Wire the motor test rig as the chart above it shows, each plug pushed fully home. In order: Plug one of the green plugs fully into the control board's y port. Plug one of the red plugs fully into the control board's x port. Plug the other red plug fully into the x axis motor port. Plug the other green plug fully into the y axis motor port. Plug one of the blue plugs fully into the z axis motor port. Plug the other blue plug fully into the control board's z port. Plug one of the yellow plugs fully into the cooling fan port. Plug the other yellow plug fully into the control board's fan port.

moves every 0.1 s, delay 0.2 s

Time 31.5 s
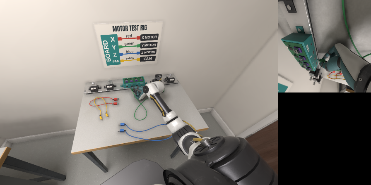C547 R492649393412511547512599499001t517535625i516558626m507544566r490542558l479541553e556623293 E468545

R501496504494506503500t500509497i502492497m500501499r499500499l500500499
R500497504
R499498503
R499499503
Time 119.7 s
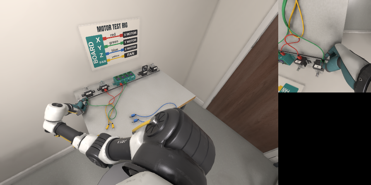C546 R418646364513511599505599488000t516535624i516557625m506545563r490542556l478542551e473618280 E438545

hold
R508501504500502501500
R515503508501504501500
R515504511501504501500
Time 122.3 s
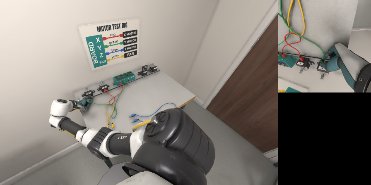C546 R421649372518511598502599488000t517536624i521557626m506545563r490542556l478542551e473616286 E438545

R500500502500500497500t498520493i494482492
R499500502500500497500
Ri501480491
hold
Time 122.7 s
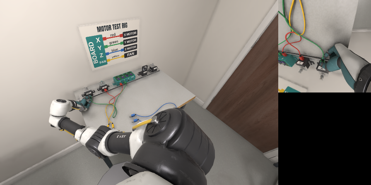C546 R421649372518511598506599488000t517535624i519556626m506545563r490542556l478542551e471615287 E438545

hold
R499497502
hold
hold
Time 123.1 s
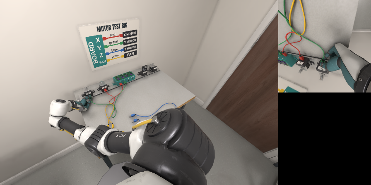C546 R421649372519510598507599488000t516536624i516557625m506545563r490542556l478542551e470614287 E438545

R501497500
R502497499t501515495i503484494
R502498498t500505498i501494498
Rt501499500i500501500
Rt500497500i499503500
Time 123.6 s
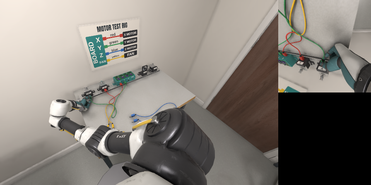C546 R421649372519510598507599488000t516536624i516557626m506545563r490542556l478542551e471614287 E438545

Rt500495500i499504499
Rt500494500i499505499m500499505r500499502l501498502
Rt500497500m500499504r500498506l501497503
Rm500499508r500500505l500498505
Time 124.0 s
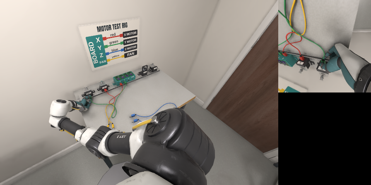C546 R421649372518510598507599488006t516532624i515561625m506545563r490542556l478542551e471615286 E438545

R501498499500500501500m500500505r500499503
R502498497497500507500t499500500r500500502l500500503
R504498495495500513500i500499500m500500502r500500502
R505498494493501517500m500500502r500500502l501500502
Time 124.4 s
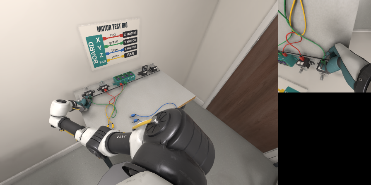C546 R422649372518511598506599488010t516530624i515565625m506543571r490541562l478539556e472615286 E438545

R505498494493501518500m500500502r500500502
R504497496493501518500m500500502r500500502l501500502
R503497497493500518500r500500502
R502496499493501518500l500500501
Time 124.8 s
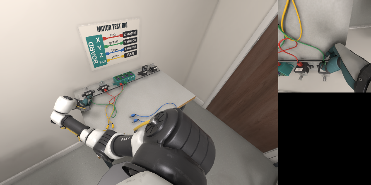C546 R423650370515524596484596478009t515529624i515564625m507543573r490541564l479539558e477620285 E438545

R501496500493501518500r500499501
R501496500493501518500
R501497500494500517500
R501497499496500511500
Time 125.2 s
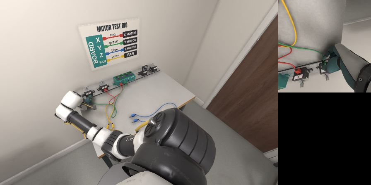C546 R423649370509537592461586469009t515529624i515564625m507543574r490540566l479539560e484624286 E438545

R501498499498500505500
hold
hold
hold
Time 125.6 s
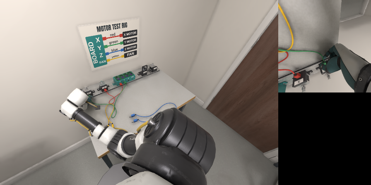C546 R423649370504543590450579465009t515529624i515564625m507543574r490540566l479539560e489626288 E438545

hold
R500497499t500504500i500496500
hold
Rt500504500i500496500
Rt500504500i500496500
Rt500504500i500496500
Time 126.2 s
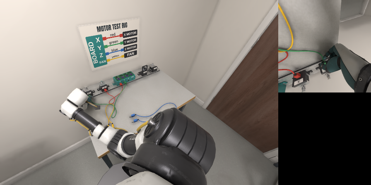C546 R423649370503543590450579464005t515532624i515561625m507543574r490540566l479539560e489625288 E438545

Rt500504500i501495500
Rt500502500i501495500
Rt500499500i501494500
Ri501493499
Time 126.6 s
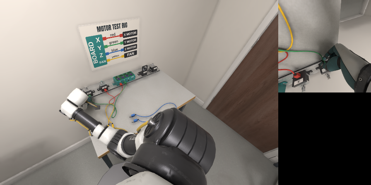C546 R423649370504543590450579464001t515535625i516558626m507543574r490540566l479539560e489625288 E438545

Ri501492498
R500498499t500503499i501495499
Rt500512497i501489497m500500499r500500499l500500499
Rt501516495i502485494m500500497r500500497l501500497
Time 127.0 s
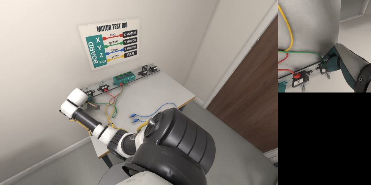C546 R423649370504543590450579464001t515532625i517553626m507543574r490540566l479539560e489625288 E438545

Rt501513496i502488495
Rt501513496i502488496m500500497r500500497l501501497
R499498500t501513496m500500497r500500497l501501497
R498498501t501514496i502487495m500500497r500500497
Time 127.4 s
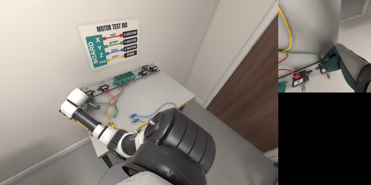C546 R423649370504543590450579464000t515534625i517551625m507543571r490540564l479539557e489625288 E438545

R497497502t501516495i502486494m500500497r500500497l500500498
R497497503t501520494i503483493m500500497r500500497l500500498
R496497504t501523493i503481492m500500497l500500498
R496497505t501526491i504480490m500500497r500501498l500501498
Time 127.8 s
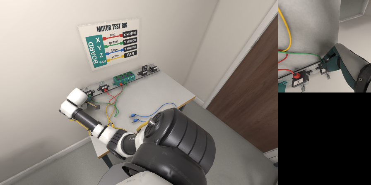C546 R422649370504543590450579464000t516533625i517550625m507543568r490540560l479540554e488625289 E438545

Rt501528490i504477489m500501498r500501498
Rt501529489i504476488m500501498
Rr499501499l500501499
Rm500501499
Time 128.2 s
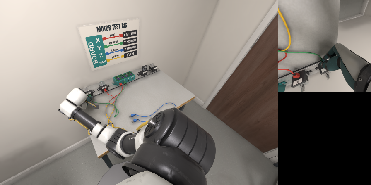C546 R422649371504543590450579464000t517535625i517550625m507544564r490541558l479541552e487625290 E438545

hold
R496498504r500502499
R495499505
R494499504
hold
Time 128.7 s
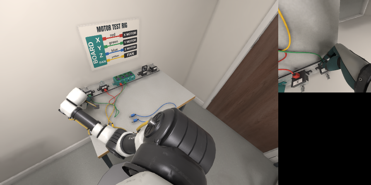C546 R422649371504543590450579464000t517534625i517550625m507545563r490541557l478542551e487625290 E438545

R497498502
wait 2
R496498503
R496498504
R496498504
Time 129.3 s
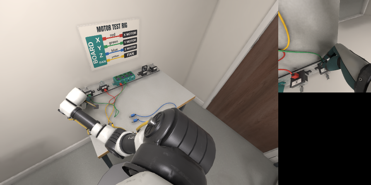C546 R421649371504543590450579465000t517534625i517550625m507545563r490543556l478542551e486624290 E438545

R496498504
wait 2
R498498501
R500498499t500528489i505476488
R500498498t499520493i503485493m500499503r500499502l500499501
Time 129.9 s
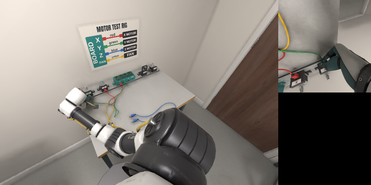C546 R420649371504543590450579465000t518534625i517550625m507545563r490543556l478542551e486624290 E438545

Rt498505497i500502499m500498507r500499504l501499503
Rt498494499i498516501m500499507r500497507l501498507
Rt497492499i498516500m500500506r500498507l500499505
R499499498t497492500i498516500m500500502r500499505
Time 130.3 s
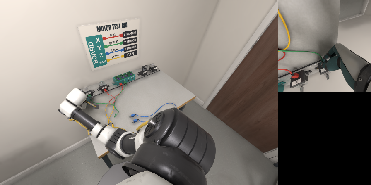C546 R421649371504543590450579465000t517535625i517552625m507543567r490542559l479540553e487624289 E438545

Ri499506499m500500502r500500502l500500502
Rt500499500i500501500m500500502r500500502
R501497497t500501500i500498500
R501494490m499500502l500500501
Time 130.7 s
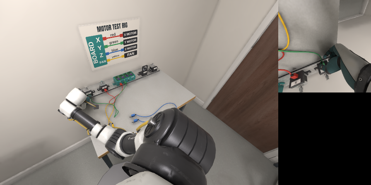C546 R421649371503543590450579464014t514527624i515568625m507544572r490540565l478540558e487624289 E438545

R499488480
R498479469499500502500i500499500
R498470462497500505500m500500501
R498464459496500507500
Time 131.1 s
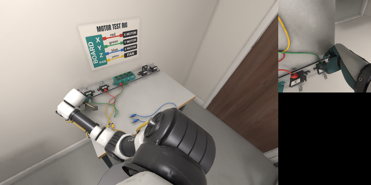C546 R421647366503543590450579464012t515528624i515566625m506543574r490540566l478539559e487625286 E438545

R498463460495501507500
R499474472496501505500
hold
hold
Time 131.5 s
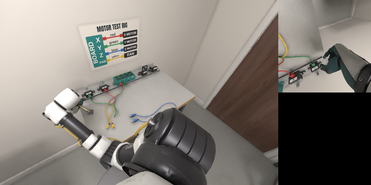C546 R420634351499549587443572460012t515528624i515566625m506543574r490540566l478539559e485626276 E438545

hold
hold
hold
hold
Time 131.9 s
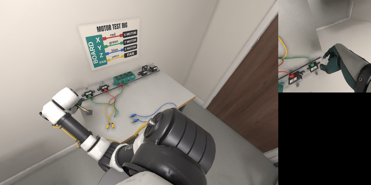C546 R420633349499549587442571459012t515528624i515566625m506543574r490540566l478539559e484626274 E438545

B499499500
B497497501
R501498499 B493493503
B489489504
B485485506
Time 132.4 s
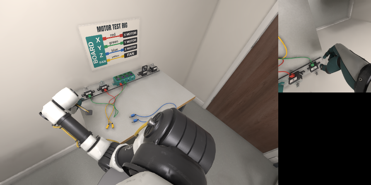C546 R420633349499549587442571459012t515528624i515566625m506543574r490540566l478539559e484626275 E438545

B481481507
B478478508
B474475509
B472472510
